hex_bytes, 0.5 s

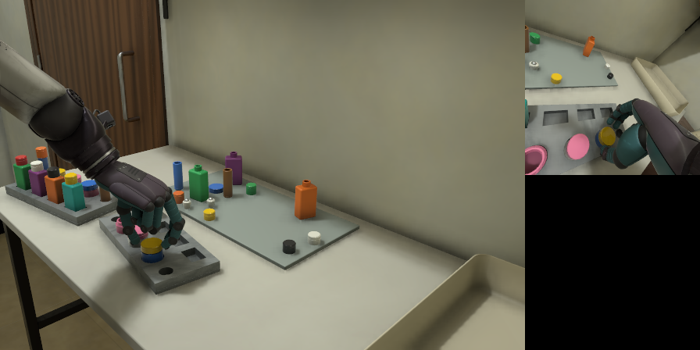R -175 375 672, 2 100 2, 100 -2 -9, 37, tips 15 20 124, 24 72 125, 6 72 125, -10 42 57, -22 42 51. Base. Camera 430, 0 37 93, 100 -1 0

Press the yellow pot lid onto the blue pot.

7D994A76E6E17D47F78858008008008008008008008008008017F38448097E8852800800800
